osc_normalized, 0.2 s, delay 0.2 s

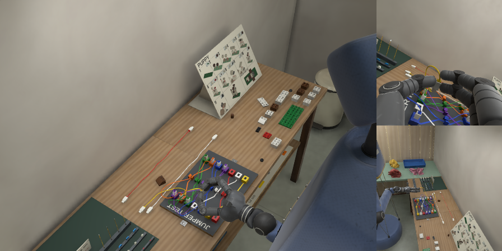R 561 -94 173, 99 9 -8, 12 -86 49, 6, tips 0 -18 159, 15 11 160, -15 12 162. Base. Camera -80 654 1445, 49 -52 -69, -73 -68 -1

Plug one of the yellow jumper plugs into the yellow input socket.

[-0.030, -0.014, -0.142, 0.032, 0.003, -0.010, 1.00, 0.000, 0.000, 0.000, 0.000, 0.000, 0.000, 0.000, 0.000, 0.000, 0.000, 0.000, 0.000]
